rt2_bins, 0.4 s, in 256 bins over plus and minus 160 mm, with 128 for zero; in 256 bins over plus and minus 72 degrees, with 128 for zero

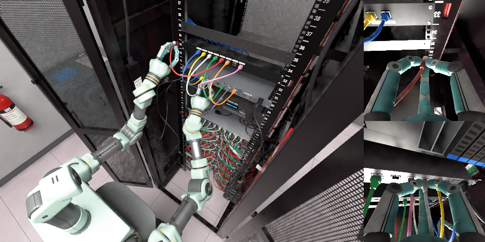R 776 29 1375, 89 26 39, -34 93 15, 9, tips 0 -11 146, 10 9 146, -12 4 146. L 696 170 1563, 89 5 46, 18 87 -45, 8, tips 0 11 145, 13 -7 147, -9 -4 145. Base. Camera 126 -322 1965, 50 40 -77, 60 -80 -2

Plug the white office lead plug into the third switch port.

0 129 131 132 126 140 120 242 128 132 125 124 126 124 132 125 123 128 128 128 128 128 128 235 128 128 128 128 128 128 128 128 128 128 128 128
